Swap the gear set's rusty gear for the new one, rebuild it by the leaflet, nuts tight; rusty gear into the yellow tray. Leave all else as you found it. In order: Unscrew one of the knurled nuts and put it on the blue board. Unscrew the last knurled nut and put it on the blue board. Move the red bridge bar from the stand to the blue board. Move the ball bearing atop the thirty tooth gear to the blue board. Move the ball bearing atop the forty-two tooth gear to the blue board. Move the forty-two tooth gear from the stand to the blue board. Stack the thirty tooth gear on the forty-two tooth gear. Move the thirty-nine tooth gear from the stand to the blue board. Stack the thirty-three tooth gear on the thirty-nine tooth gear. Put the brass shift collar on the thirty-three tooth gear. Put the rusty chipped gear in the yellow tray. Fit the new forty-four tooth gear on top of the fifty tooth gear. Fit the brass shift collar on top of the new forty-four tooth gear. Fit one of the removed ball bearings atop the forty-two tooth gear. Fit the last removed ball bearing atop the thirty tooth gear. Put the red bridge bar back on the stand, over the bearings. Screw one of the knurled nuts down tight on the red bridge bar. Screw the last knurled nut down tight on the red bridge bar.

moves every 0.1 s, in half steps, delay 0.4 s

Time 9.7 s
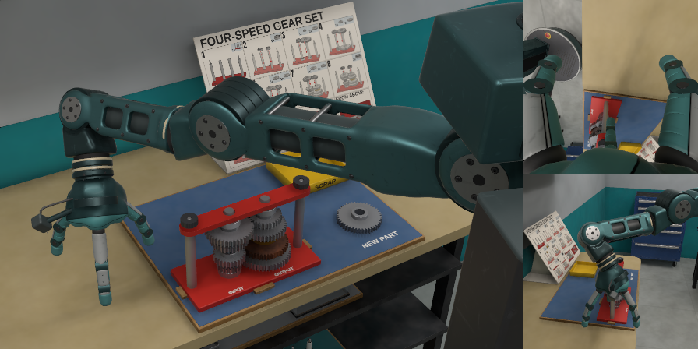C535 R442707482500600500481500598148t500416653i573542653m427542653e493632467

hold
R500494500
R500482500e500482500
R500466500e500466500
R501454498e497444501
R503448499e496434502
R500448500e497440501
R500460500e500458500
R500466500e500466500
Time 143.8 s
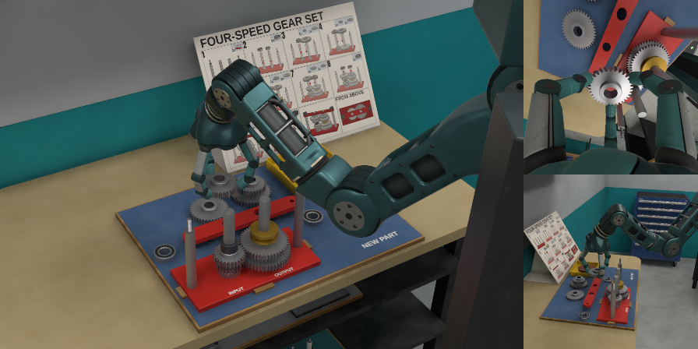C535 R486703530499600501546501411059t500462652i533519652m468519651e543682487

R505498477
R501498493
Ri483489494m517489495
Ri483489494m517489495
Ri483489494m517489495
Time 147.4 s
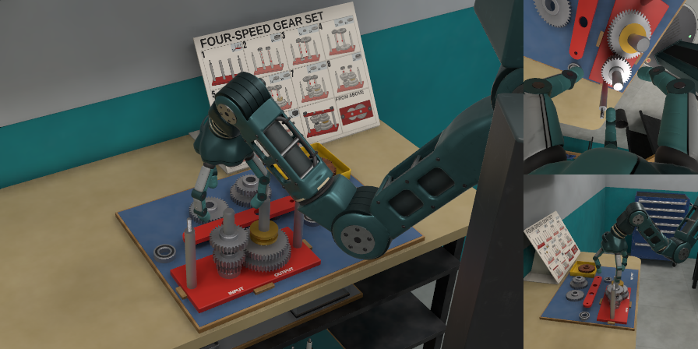C535 R486701520500600500543500410090t500447652i546527652m454527652e541682484

R488574581
R494574584503498503500
R500570581502496504500
R503556565
R504538544501498501500
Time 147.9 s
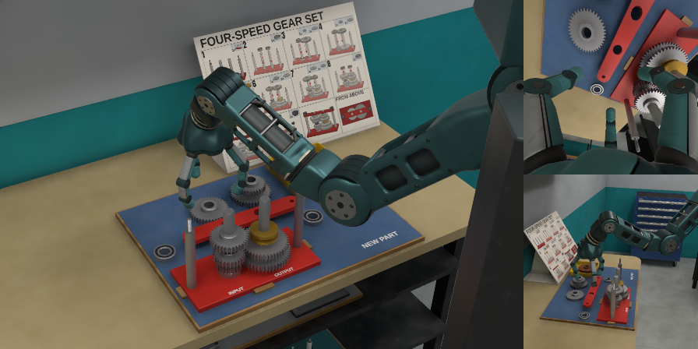C535 R479716544501600499547499412090t500446652i546527652m454527652e539676495

R501520523
R499508507
hold
R500500500
hold
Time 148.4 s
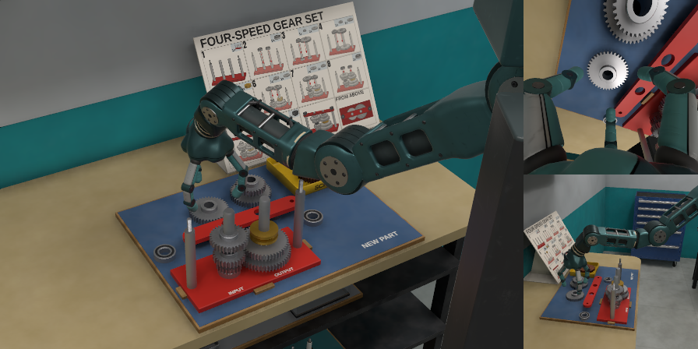C535 R479730561501600499549499413090t500446652i546527652m454527652e538669504

hold
R500514500
R500528500
R500538500
R500540500t500503500i497498500m503498500
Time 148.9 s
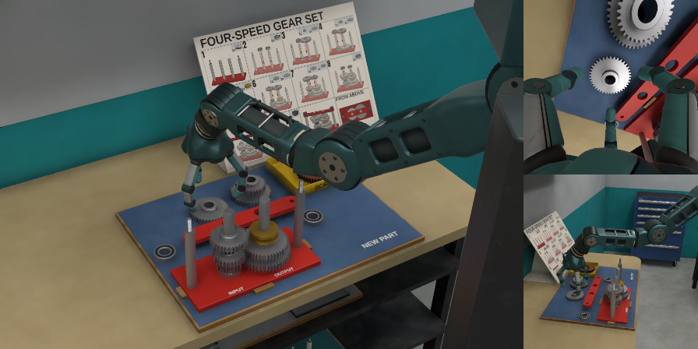C535 R479730561500600500549500413090t500446652i546527652m454527652e538670503

R501532499t500509500i492496500m508496500
R501522499t500513500i489494500m511494500
R500510500t500501500i498499500m502499500
Rt500504499i494496499m506496499
Rt500510498i488493497m513493497
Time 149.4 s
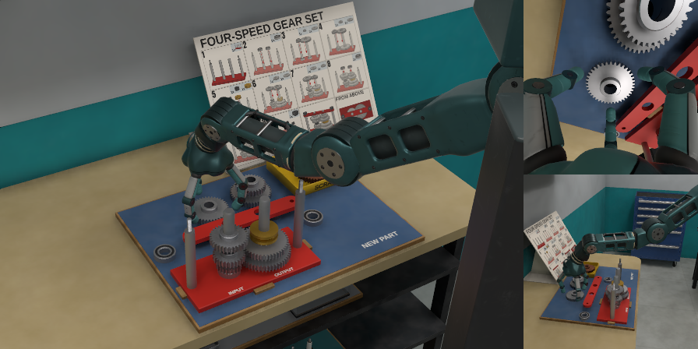C535 R479739561500600500549500413084t500449652i544525652m456525652e537668504

Rt500519496i478487494m522487494
hold
hold
R501480499
R505458494
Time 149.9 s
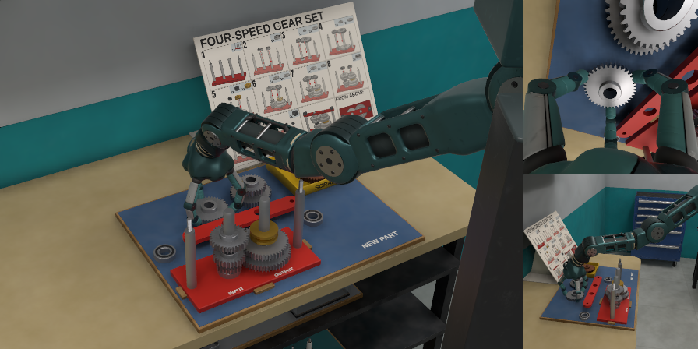C535 R479741561500600500549500413069t500456652i537521652m463521652e537667505

R512434481501498501500
R525422466500494500500
R533416454500492500500
R537412447500494500500
R538414446499494499500
R538414446499492499500
